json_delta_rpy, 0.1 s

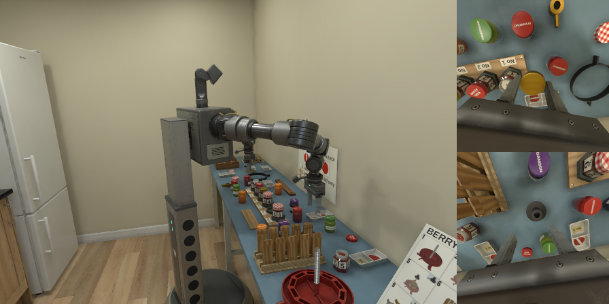R 357 -506 155, 0 1 -100, 31 95 1, 68. L 447 196 141, 0 1 -100, 66 75 0, 48. Base. Camera -492 -1348 692, 44 87 -22, 89 -46 -5

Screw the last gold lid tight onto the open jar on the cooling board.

{"right": {"position": {"x": -7.8, "y": -26.0, "z": -1.1}, "rotation": {"roll": 0.1, "pitch": -0.2, "yaw": -2.8}}, "left": {"position": {"x": 0.5, "y": -20.1, "z": -3.8}, "rotation": {"roll": 0.0, "pitch": -0.2, "yaw": 6.4}, "grip": 0.32}}
